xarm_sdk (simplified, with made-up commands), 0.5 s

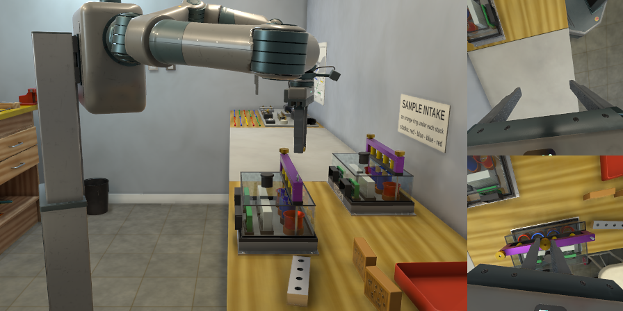R 485 -364 234, 1 0 -100, -68 -73 -1, 27. L 750 275 327, 0 0 -100, -89 46 0, 128. Base. Camera -164 -1388 483, 39 89 -22, 92 -40 0
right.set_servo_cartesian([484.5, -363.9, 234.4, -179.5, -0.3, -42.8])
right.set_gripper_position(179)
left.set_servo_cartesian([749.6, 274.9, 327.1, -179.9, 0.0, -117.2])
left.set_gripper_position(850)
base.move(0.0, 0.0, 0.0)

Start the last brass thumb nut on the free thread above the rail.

right.set_servo_cartesian([389.1, -477.2, 235.2, -180.3, -0.3, -10.0])
right.set_gripper_position(2)
left.set_servo_cartesian([749.4, 274.6, 327.4, -179.9, 0.0, -117.2])
